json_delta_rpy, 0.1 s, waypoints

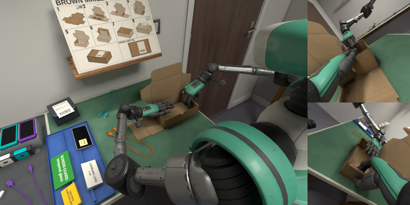R 484 -107 887, 3 9 -100, 2 100 9, 9, tips 16 34 124, 23 59 124, 6 58 124, -10 43 54, -22 41 52. L 500 80 849, -12 -46 -88, -2 89 -46, 28, tips 49 -105 74, 26 -143 97, 5 -154 102, -17 -144 97, -40 -123 85. Base. Camera -32 432 1502, 66 -39 -64, -52 -86 -2

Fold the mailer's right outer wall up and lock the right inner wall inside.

{"right": {"position": {"x": 0.5, "y": 0.2, "z": -15.0}, "rotation": {"roll": 0.2, "pitch": 2.0, "yaw": -0.2}, "grip": 0.00, "thumb": {"thumb_x": 0.0, "thumb_y": 5.1, "thumb_z": -1.3}, "index": {"index_x": 0.0, "index_y": -0.6, "index_z": 0.0}, "middle": {"middle_x": 0.0, "middle_y": 0.1, "middle_z": 0.0}, "ring": {"ring_x": -0.1, "ring_y": -0.3, "ring_z": 2.8}, "little": {"little_x": 0.1, "little_y": 0.7, "little_z": -0.1}}, "left": {"position": {"x": -2.9, "y": -0.5, "z": -16.5}, "rotation": {"roll": -0.2, "pitch": 0.6, "yaw": -0.4}, "grip": 0.31, "thumb": {"thumb_x": 6.9, "thumb_y": 2.8, "thumb_z": 0.5}, "index": {"index_x": 0.0, "index_y": -0.1, "index_z": -0.1}, "ring": {"ring_x": 0.1, "ring_y": 0.0, "ring_z": 0.0}, "little": {"little_x": -1.0, "little_y": 0.0, "little_z": 0.0}}, "base": {"forward": -0.1, "left": 0.0, "turn_left": 0.0}}
